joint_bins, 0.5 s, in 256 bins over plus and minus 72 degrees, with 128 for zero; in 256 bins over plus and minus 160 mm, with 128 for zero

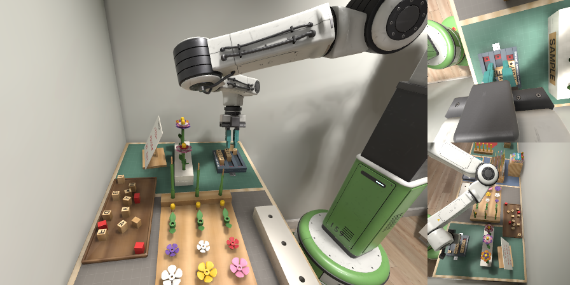R joints 18 75 120 124 105 90 -46, 449 -297 110, 8 35 -93, 98 -22 0, 19. Torso joints 571. Base. Camera 798 305 508, -35 -79 -49, -93 36 8

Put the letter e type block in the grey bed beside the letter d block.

130 122 134 120 134 123 129 36 128 128 128 128
